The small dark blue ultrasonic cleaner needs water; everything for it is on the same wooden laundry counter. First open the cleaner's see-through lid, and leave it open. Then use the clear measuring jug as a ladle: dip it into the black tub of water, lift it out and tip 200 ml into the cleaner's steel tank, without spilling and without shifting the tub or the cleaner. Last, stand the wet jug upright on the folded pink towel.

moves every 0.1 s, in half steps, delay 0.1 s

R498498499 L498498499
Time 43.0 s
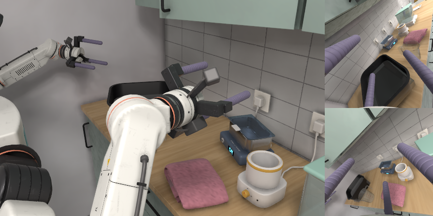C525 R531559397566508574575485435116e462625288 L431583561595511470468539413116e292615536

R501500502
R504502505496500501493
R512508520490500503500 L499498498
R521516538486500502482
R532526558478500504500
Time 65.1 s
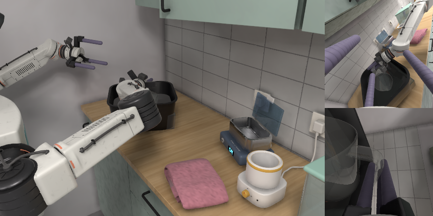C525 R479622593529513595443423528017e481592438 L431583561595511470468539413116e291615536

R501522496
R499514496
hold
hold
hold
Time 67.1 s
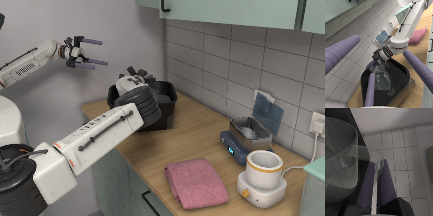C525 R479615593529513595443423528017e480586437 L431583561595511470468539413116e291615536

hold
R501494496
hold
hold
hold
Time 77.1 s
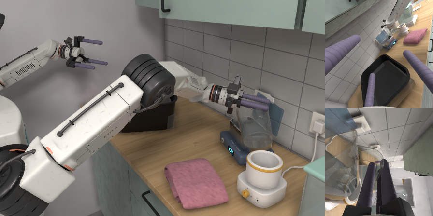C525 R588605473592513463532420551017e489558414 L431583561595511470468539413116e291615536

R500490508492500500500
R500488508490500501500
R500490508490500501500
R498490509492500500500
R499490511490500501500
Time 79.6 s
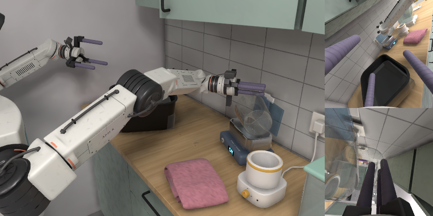C525 R589597490592500460535452580017e481573433 L431583561595511470468539413116e291615536

hold
hold
hold
R498498494
hold
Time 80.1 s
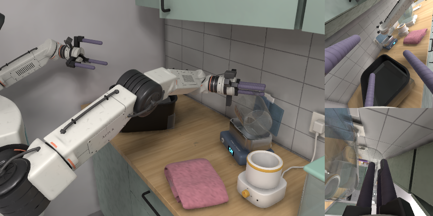C525 R589596490592500460535452580017e481573433 L431583561595511470468539413116e291615536

hold
R498496492502500499500
R497496488504500499500
R494494479510500499500
R492494471518502499500
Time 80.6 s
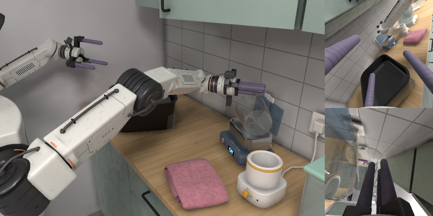C525 R589596490592500460534450580017e481572432 L431583561595511470468539413116e291615536

R491490459527502499500
R489492451532500497500
R485490444536500496500e522450442
R480492441538502496500
R471496438540506495500
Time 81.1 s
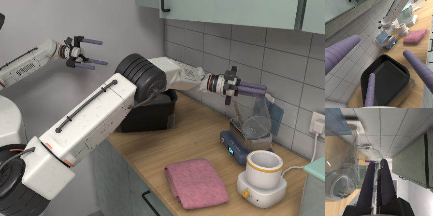C525 R586595479592508461533431564017e484558420 L431583561595511470468539413116e291615536

R456504435542510495500
R438510432545514492500
R425516429545518490500
R416520426545522490500
R411524423547524491500
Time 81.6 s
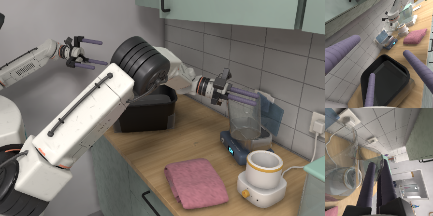C525 R572597462590517459531409528017e486545403 L431583561595511470468539413116e291615536

R407530426547524489500
R408534430544524488500
R409542438542524488500
R410550444538522488500
R410558450535522484500
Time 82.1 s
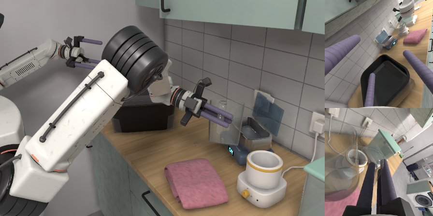C525 R547606444583528452521404482017e485538390 L431583561595511470468539413116e291615536

R409564454533522485500
R412568458531520485500
R417566460529518484500
R426562464525516487500e514526527
R438558471522514490500e508522529
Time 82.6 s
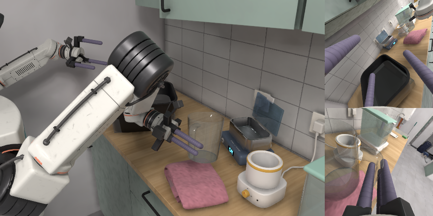C525 R522624431579531447499414449017e489543391 L431583561595511470468539413116e291615536

R455550479515512494500e506520529
R472542487509506495500e507522527
R487536491
R496532495502502499500
R499528496
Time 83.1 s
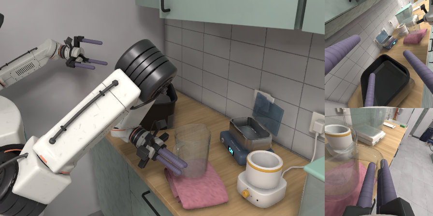C525 R513636428577532445492419442017e490547397 L431583562595511470468539413116e291615536

R499524498502500499500
R499520498
R499514496
R499508496
R499504496
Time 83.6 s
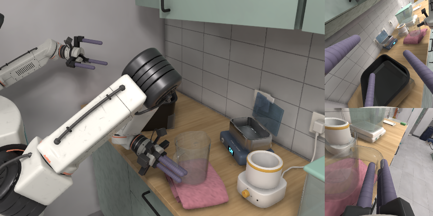C525 R513642427577532444491420441017e493552399 L431583561595511470468539413116e291615536

R499502498
hold
hold
hold
hold
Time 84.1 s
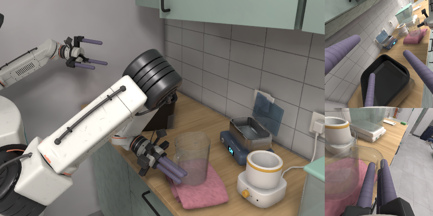C525 R513643428577532444491420441017e493552400 L431583561595511470468539413116e291615536

hold
R499500496500500500510
R498500494500500500509
R498500494500500500525
R498498494
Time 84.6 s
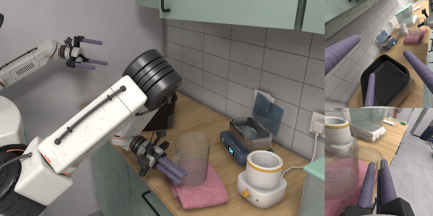C525 R513643427577532444491420441021e493552400 L431583561595511470468539413116e291615536

R497498497500500500518
R496496499
R489494505
R476490513
R465484522e472482533
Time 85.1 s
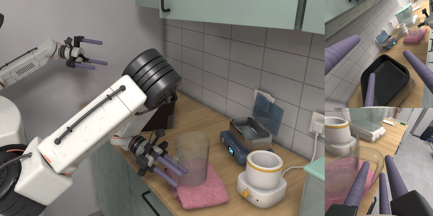C525 R511643428577532444491420441044e492552400 L431583561595511470468539413116e291615536

R454478529e463478539
R451468532500500500510e458472536
R452456530e450462528
R458436528500500500532e444450513
R461418525e439442498
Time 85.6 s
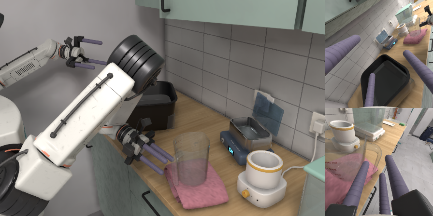C525 R500635436577532445491420441055e482545409 L431583562595511470468539413116e291615536

R463410523501502502521e435438489
R466412520
R475430515500500500508
R486458508
R494478502
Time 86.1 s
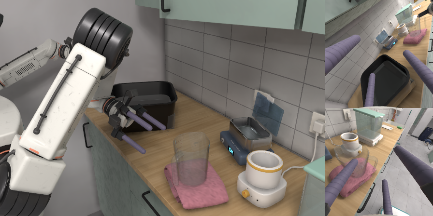C525 R490613443576533445492420441100e466530406 L430583561595511470468539413116e291615536

R499492498
hold
hold
hold
hold
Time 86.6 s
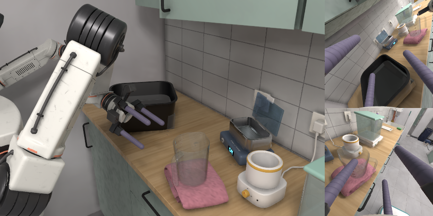C525 R490611444576533444492420441100e464528405 L431583561595511470468539413116e292615536

hold
hold
hold
hold
hold
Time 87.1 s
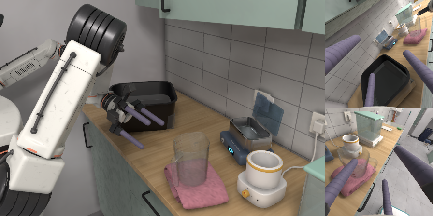C525 R490611444576533444492420441100e464528405 L431583561595511470468539413116e292615536

hold
hold
hold
hold
hold
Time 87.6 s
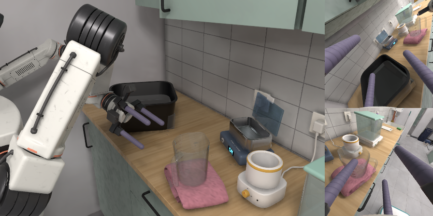C525 R490611444576533444492420441100e464528405 L431583561595511470468539413116e292615536

hold
hold
hold
hold
hold
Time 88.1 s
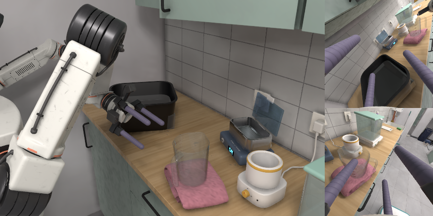C525 R490611444576533444492420441100e464528405 L431583561595511470468539413116e292615536

done
